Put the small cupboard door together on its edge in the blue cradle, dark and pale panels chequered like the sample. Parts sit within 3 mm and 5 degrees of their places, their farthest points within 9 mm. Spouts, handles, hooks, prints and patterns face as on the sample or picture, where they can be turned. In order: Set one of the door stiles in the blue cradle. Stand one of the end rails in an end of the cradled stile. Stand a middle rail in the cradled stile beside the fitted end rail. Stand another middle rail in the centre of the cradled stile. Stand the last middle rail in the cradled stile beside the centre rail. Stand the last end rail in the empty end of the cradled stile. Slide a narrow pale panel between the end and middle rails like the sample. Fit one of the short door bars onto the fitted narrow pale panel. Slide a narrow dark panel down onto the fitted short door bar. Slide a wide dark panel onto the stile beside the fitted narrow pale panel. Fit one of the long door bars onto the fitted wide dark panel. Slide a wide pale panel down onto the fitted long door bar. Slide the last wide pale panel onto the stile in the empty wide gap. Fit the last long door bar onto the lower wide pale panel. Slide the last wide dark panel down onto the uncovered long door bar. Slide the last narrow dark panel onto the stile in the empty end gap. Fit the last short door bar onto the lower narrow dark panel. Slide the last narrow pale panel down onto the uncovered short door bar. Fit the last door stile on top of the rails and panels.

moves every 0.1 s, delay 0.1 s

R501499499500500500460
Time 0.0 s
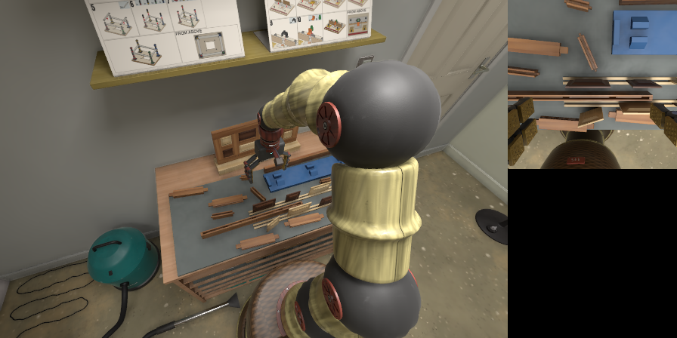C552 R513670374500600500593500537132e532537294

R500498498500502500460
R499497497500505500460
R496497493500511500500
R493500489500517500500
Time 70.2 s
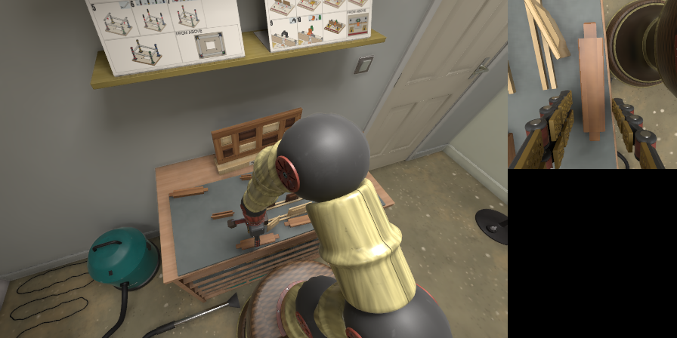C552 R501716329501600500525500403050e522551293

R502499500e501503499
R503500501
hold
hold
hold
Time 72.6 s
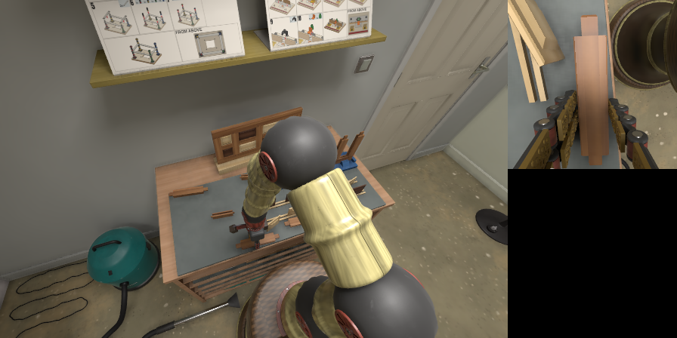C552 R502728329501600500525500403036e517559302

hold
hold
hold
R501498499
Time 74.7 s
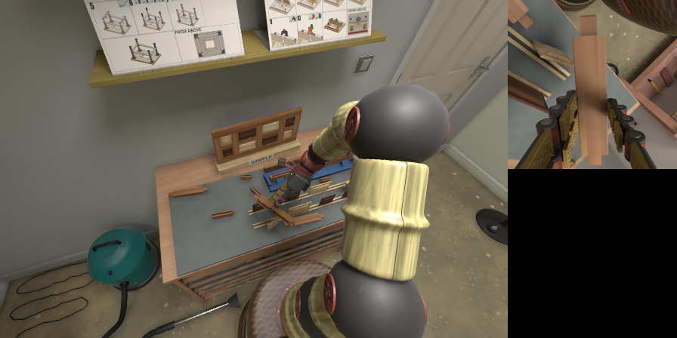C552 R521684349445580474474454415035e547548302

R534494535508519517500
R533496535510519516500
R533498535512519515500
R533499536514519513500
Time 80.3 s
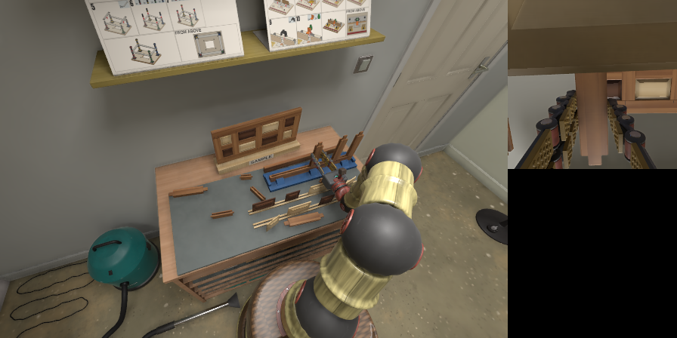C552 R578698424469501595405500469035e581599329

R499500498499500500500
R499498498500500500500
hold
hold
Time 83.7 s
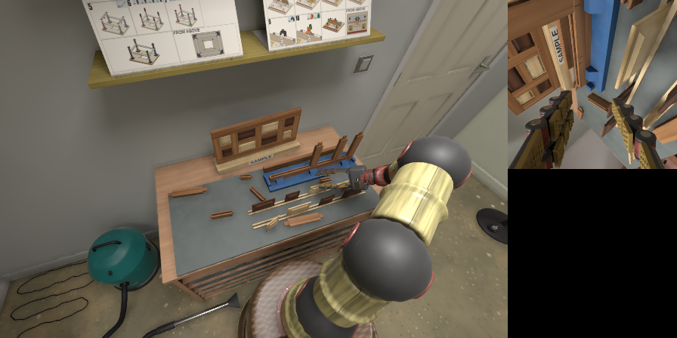C552 R575698386421555527533575443050e585581314

R493497476516465481500
R494498477516465482500
R494499477516464483500
R495500477515464484500
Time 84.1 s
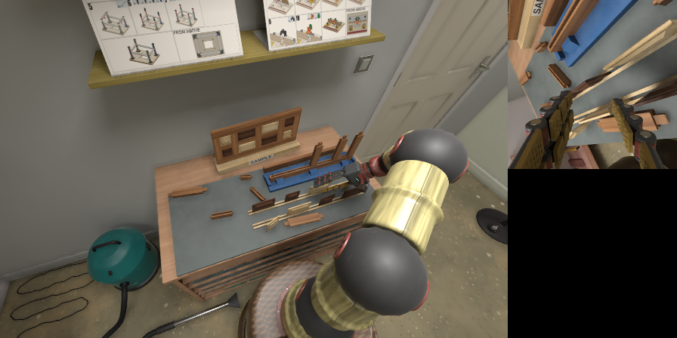C552 R573698377431572506571569486050e577574312

R495501478515463485500
R494503479515463485500
R494505479514463486500
R495508480514463487500
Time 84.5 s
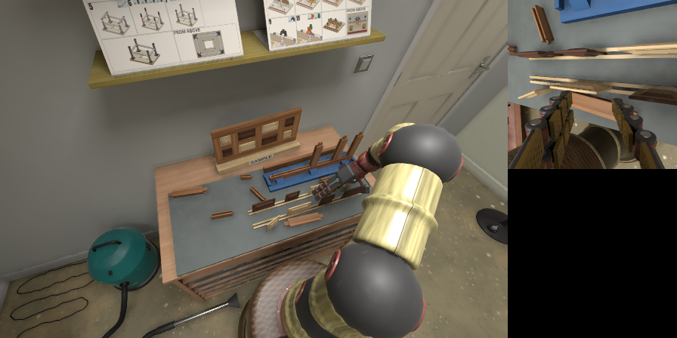C552 R571699368449586492578549539050e567568307

R496510482513462488500
R497512484513462488500
R497514487512462488500
R497516489512462489500
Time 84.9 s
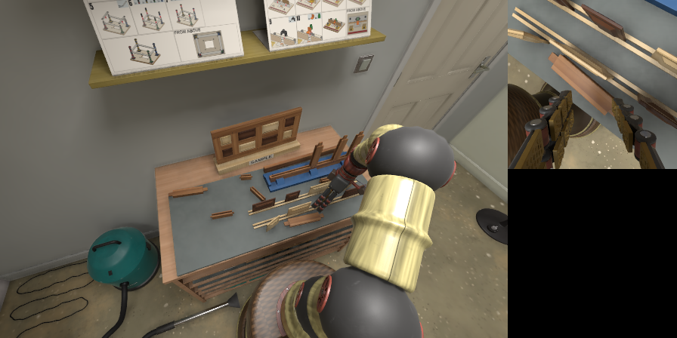C552 R570704361471595489550525583050e558564301

R497517491510464490500
R499516494509466490500
R500514496508471492500
R499512497506477494500
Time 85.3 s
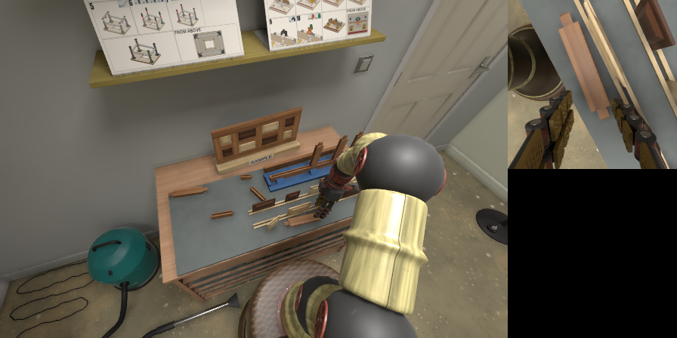C552 R570711358491599494504507600050e552564297

R499508498504484496500
R500504499503490497500
R500501499502495498500
hold
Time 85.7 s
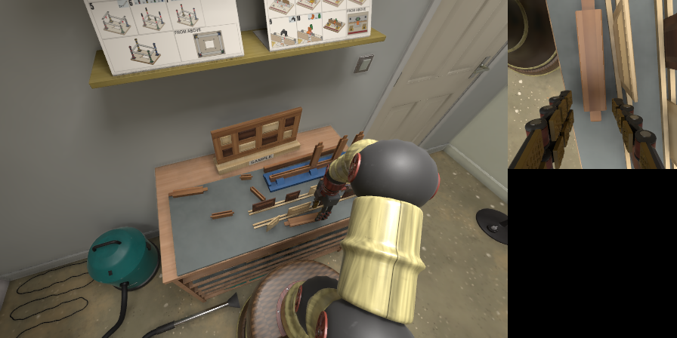C552 R570715358499600499477500597050e550565295

hold
R500498499
R500499499
R500502498
R500506497
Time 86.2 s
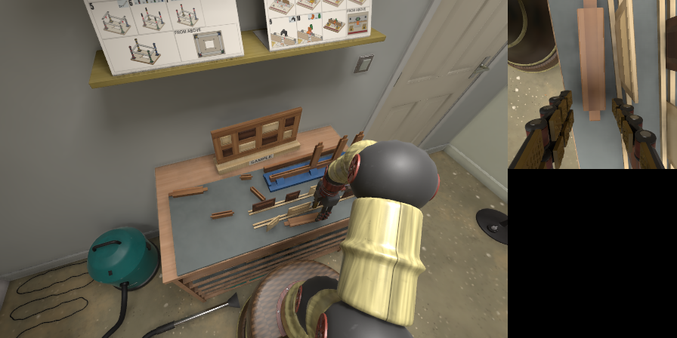C552 R570716357499600500476500597050e550565295

R500512497
R501517498
R500520498
R500519499
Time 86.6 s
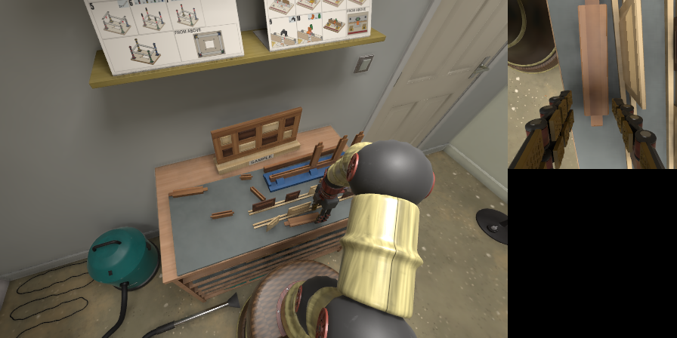C552 R570721357499600499477501597050e551567298

R499515499
R500509499
R500503499
hold
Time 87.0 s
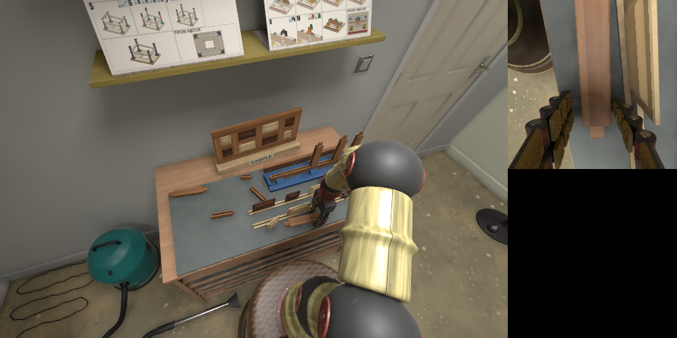C552 R570728357499600499477501597050e553571302

hold
hold
R499498499500500500460
R500499499500500500460
R500499499500500500460
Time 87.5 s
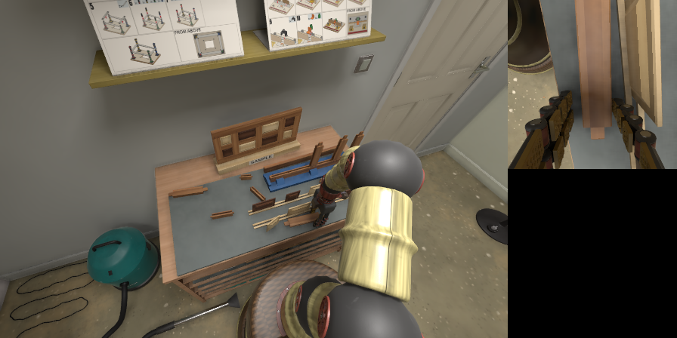C552 R570728357499600499477500597050e553571302

hold
R499498499500500500460
R499498499500500500462
hold
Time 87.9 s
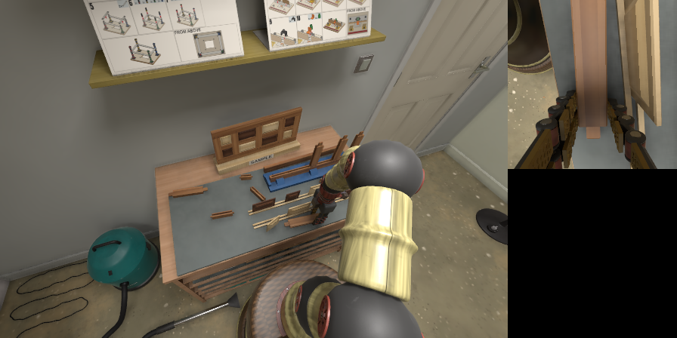C552 R570728357499600499477500597035e553571302

R500499499
hold
R500497499
R500494499
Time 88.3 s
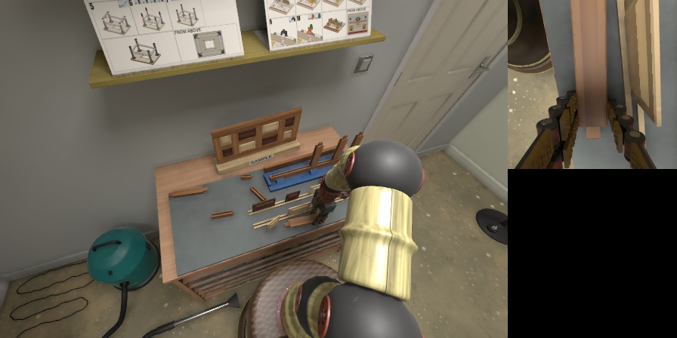C552 R570728357499600499477500597035e553571302

R500487499
R499478500
R498468502500501501500
R497461503499503501500
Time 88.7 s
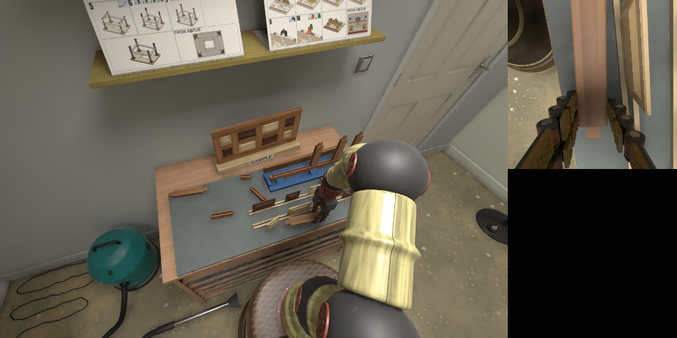C552 R570722357499600500477500597035e552569299

R497456506498507502500
R496456506496512503500
R496462508494518505500
R496469509492524506500
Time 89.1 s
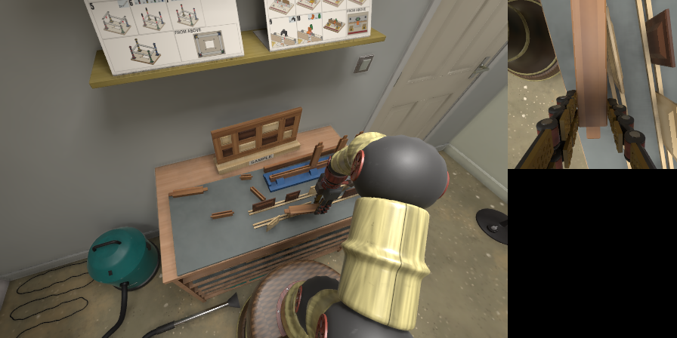C552 R568705360496600497489503599035e550561293

R496477508490530508500
R495482508489534509500
R495486507488536510500
R495486507488536510500
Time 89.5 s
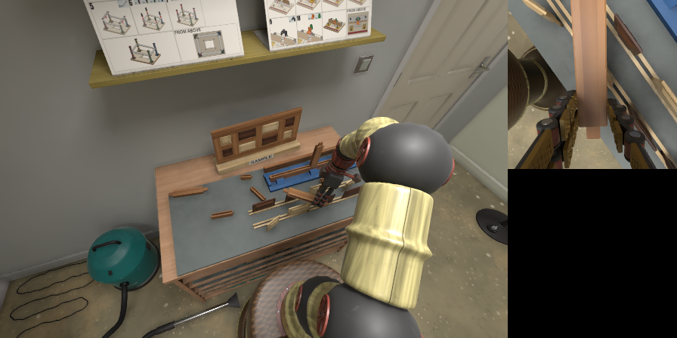C552 R566696363481597487531518593035e552559297

R495487508487536510500
R494487509487535510500
R493488510486534510500
R493488510486534511500
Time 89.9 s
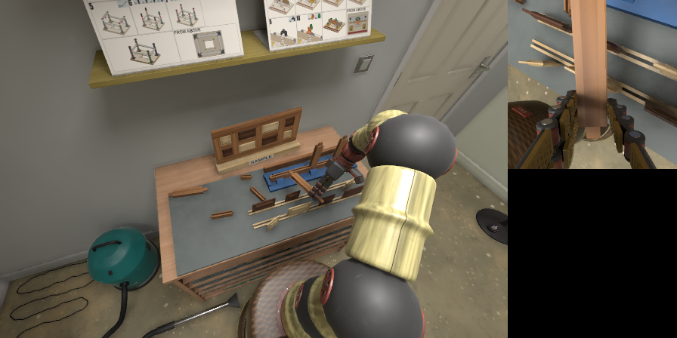C552 R564691367460590484568541561035e558561304

R493490510486534511500
R493490511486534512500
R493491512485534513500
R493491512485533513500
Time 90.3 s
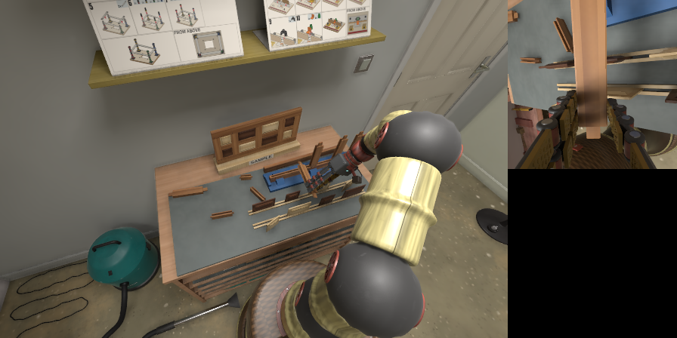C552 R561687373437578492577563507035e566564310

R493492513485532514500
R492492513485532515500
R492492513485532516500
R492492513485532516500
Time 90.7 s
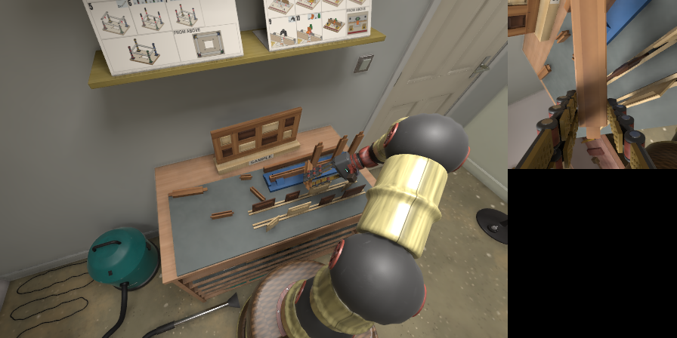C552 R558684379423563508555573459035e572566311

R492493514485532517500
R493494514486531518500
R493494514487530520500
R493493514487530521500
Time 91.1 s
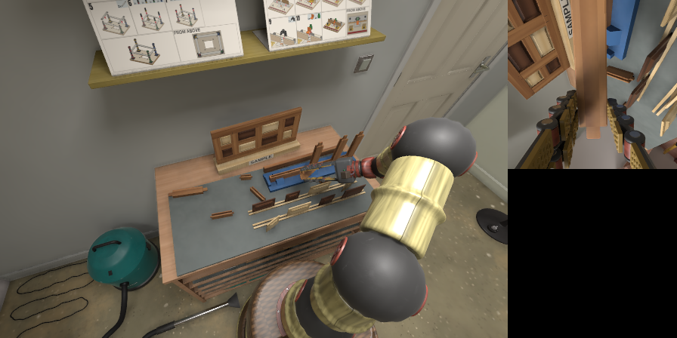C552 R555682385418548529517570431035e574567310

R493494514488530522500
R493494514489530522500
R493495514490529523500
R493495514491529524500
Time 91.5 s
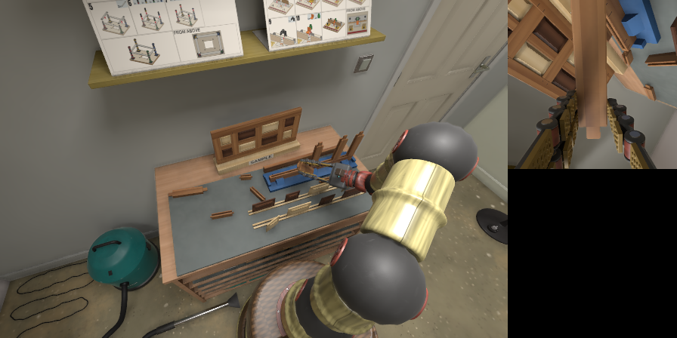C552 R553680392424531557464554424035e575569309

R493496515493529525500
R493496515495528526500
R493498515497526525500
R493500514498524523500
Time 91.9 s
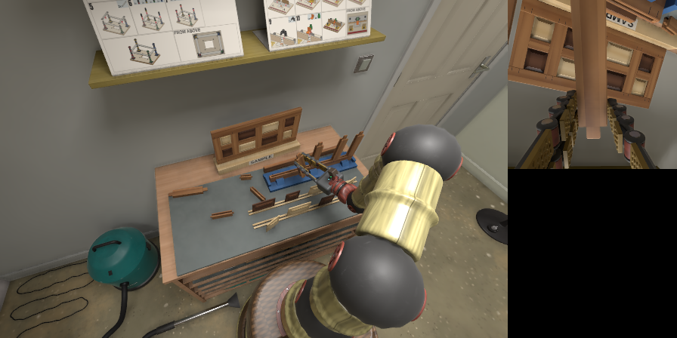C552 R551679400447511584419522446035e570572312

R494501512499520519500
R494502510500515515500
R495502507501510509500
R497502504501505505500
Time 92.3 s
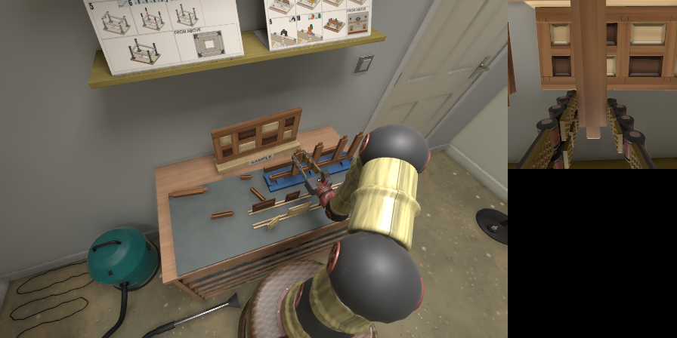C552 R550680404465503594406502465035e565576317

R498500501501502502500
hold
hold
hold
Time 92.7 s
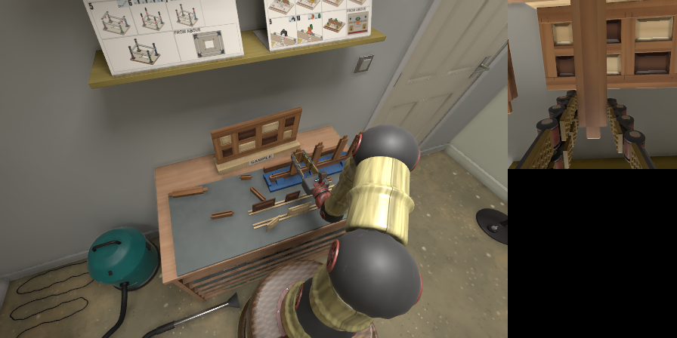C552 R549681405468501595405500468035e563578319

hold
R498498503
R496498508
R495499510
R495499509
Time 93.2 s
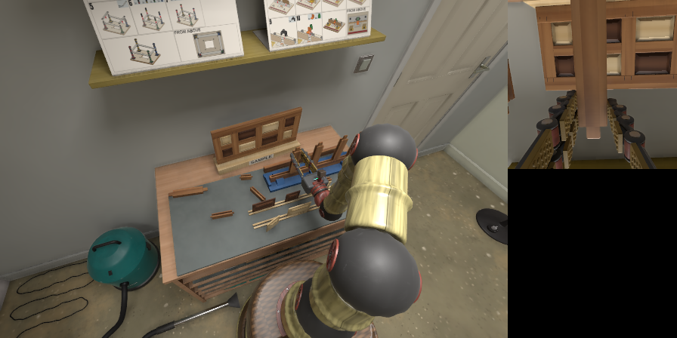C552 R548681408468501595405500468035e563578320

R496499508
R497498508
R498500505
R499501501500500499500
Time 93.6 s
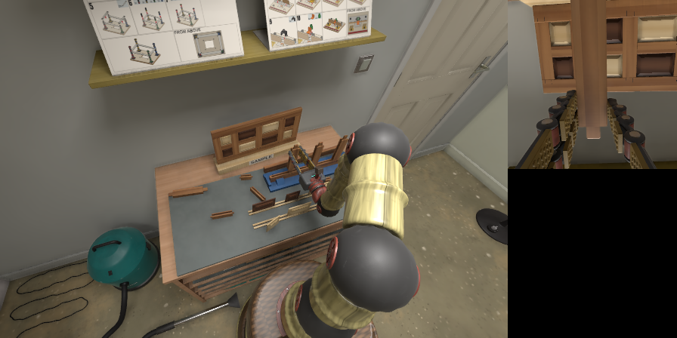C552 R547682411468501595405500468035e561579322

R499503498
R499505498
R499508498
R499509498499500500500
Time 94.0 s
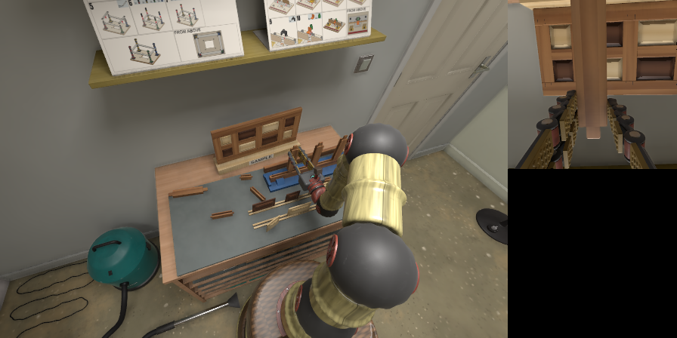C552 R547684412468501595405501468035e561581323

R499508498
hold
hold
R498511497496500499500
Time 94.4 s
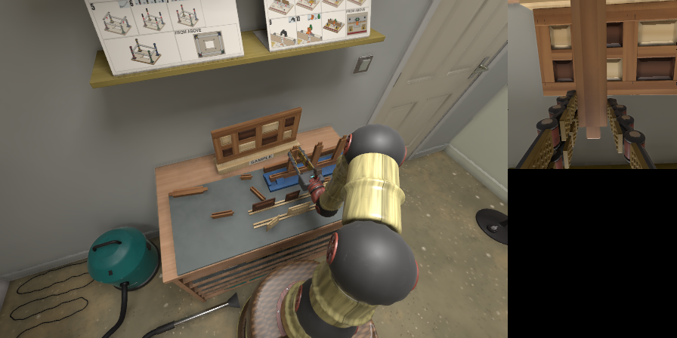C552 R547684413468501595405501468035e561582325

R497514496495500499500
R497517495
R498520495
R499523496
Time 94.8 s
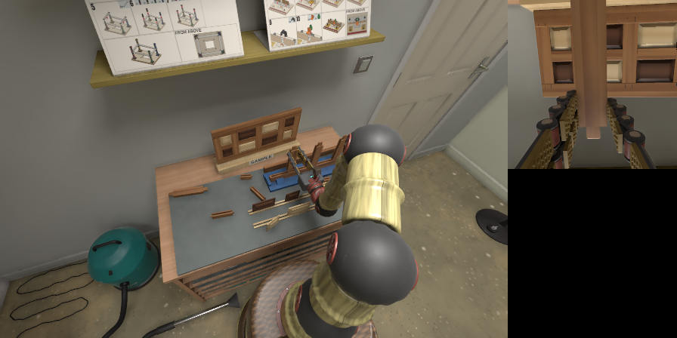C552 R547685413468501595405502468035e561582326

R499525496
hold
R498519496
hold
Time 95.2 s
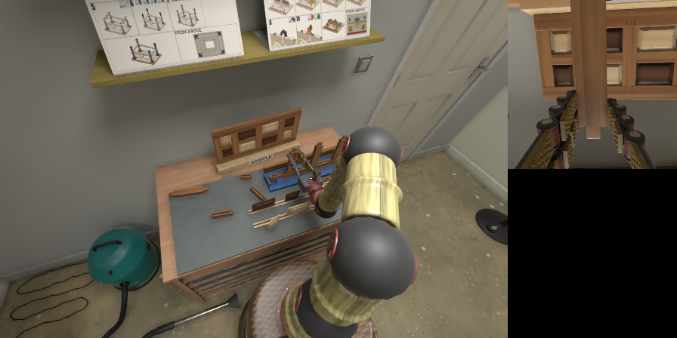C552 R547687413468501595405501468035e562585328

hold
R498519496494500499500
R499522496493500499500
R499522496
hold
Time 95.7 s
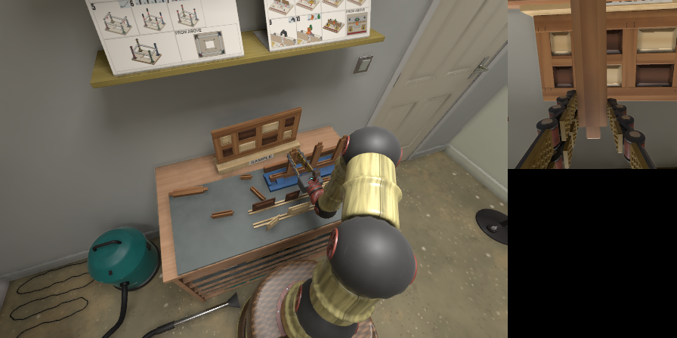C552 R547688413468501595405501468035e562585328

R498519495
hold
R498518495494501499515
R498514496495500499500
R499509497497500499500
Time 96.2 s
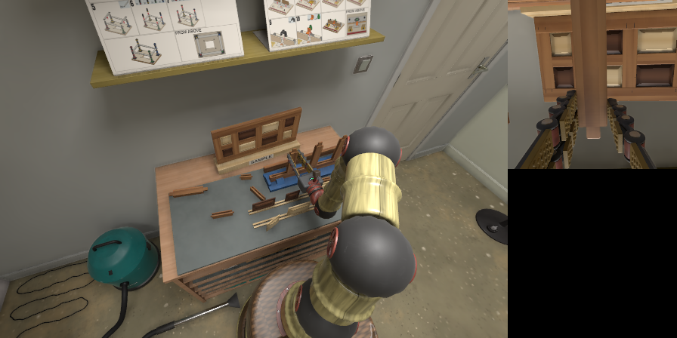C552 R547688413468501595405501468035e562586328

R499504498498500500500
R501487501502500500500
R501488498
hold
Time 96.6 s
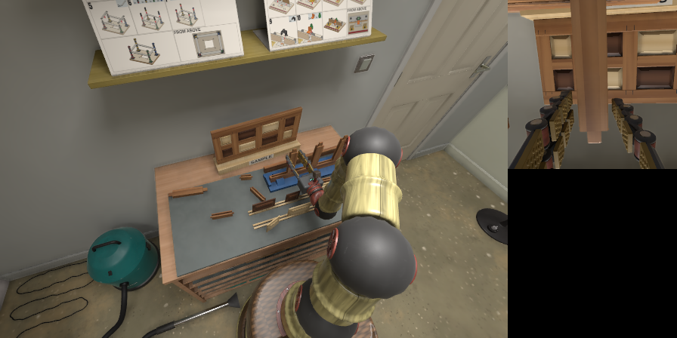C552 R547689411468501595405501468050e562586325

R499498498
hold
hold
hold
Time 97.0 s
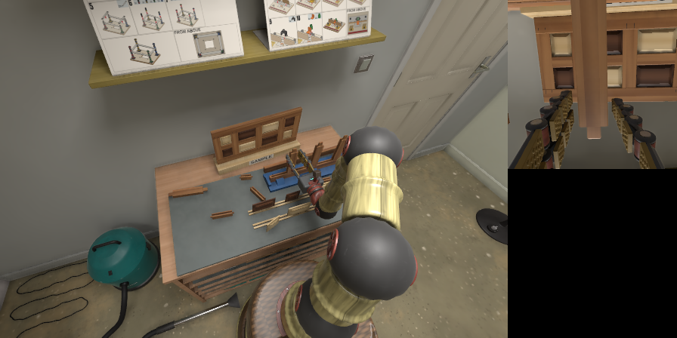C552 R547688412468502595405501468050e562585325

R501498493
R502498488500499500500
R500499482500496502500
R496499477500493503500
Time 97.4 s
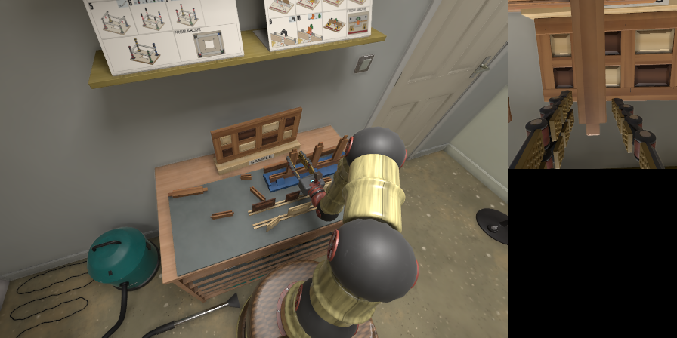C552 R547688409467502594406500467050e563584324

R490500472498489504500
R482499469497485505500
R473500471496481506500
R465501474494478507500
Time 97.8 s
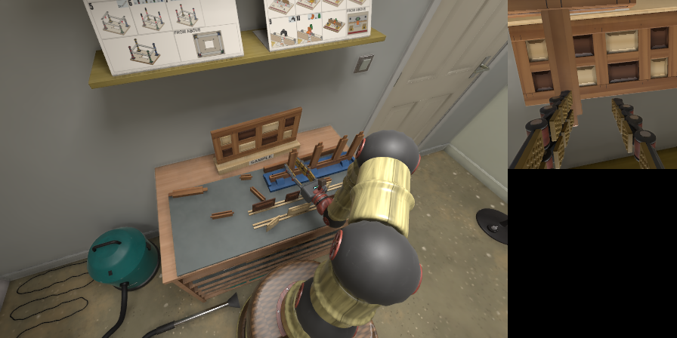C552 R542688398452502588413493452050e568584322

R460501478493476506500
R458501480492476505500
R457500482491475504500
R455501482491475503500
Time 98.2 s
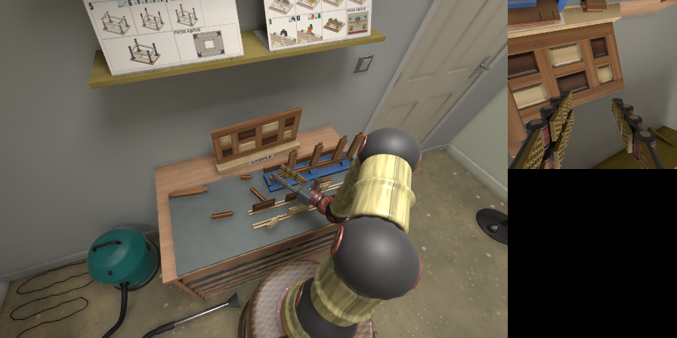C552 R524690388423505564437478426050e568583325

R455500484491475501500
R455501485490476499500
R455501488490476497500
R455501489490476495500
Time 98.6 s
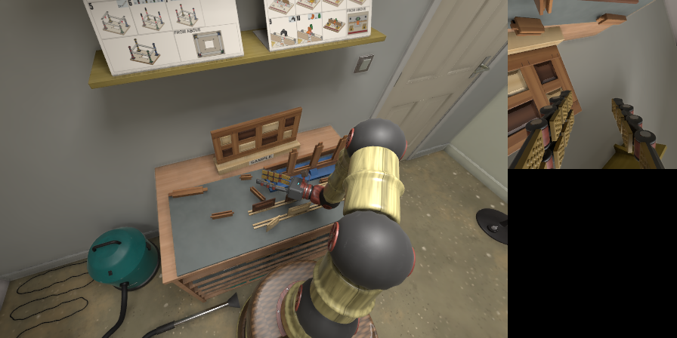C552 R508690383408511538461468414050e564582328

R455501491490476493500
R455500493490477491500
R455501494491478490500
R455501496492479488500
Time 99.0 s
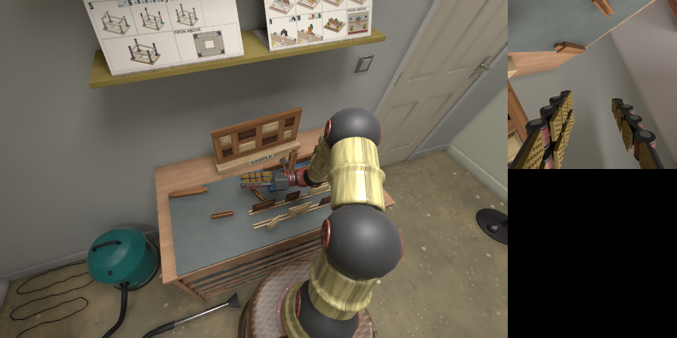C552 R490691379403524503487457411050e553580334

R456500498493480487500
R456500500494480485500
R456501501495481484500
R457501503497483482500
